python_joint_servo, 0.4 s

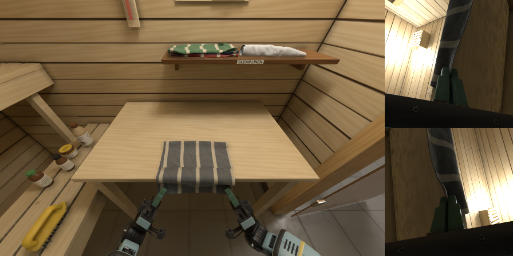R joints 39 35 -61 82 -147 -70 -126, 426 -138 744, 58 54 61, -74 3 68, 2. L joints 18 0 -4 82 -33 69 98, 426 112 745, 57 -55 61, 73 0 -68, 2. Torso joints 354. Base. Head 0 42. Camera 216 0 1262, 74 0 -67, 0 -100 0
right.servo_j([0.689, 0.615, -1.068, 1.431, -2.561, -1.225, -2.200])
right.gripper.move(0.002)
left.servo_j([0.323, -0.002, -0.078, 1.424, -0.582, 1.205, 1.717])
left.gripper.move(0.002)
torso.move(0.354)
base.move(0.000, 0.000, 0.000)
head.move(-0.002, 0.732)

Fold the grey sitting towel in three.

right.servo_j([0.685, 0.619, -1.068, 1.439, -2.563, -1.226, -2.205])
right.gripper.move(0.000)
left.servo_j([0.319, -0.002, -0.077, 1.429, -0.581, 1.209, 1.715])
left.gripper.move(0.000)
base.move(-0.005, 0.000, 0.000)
head.move(-0.004, 0.732)
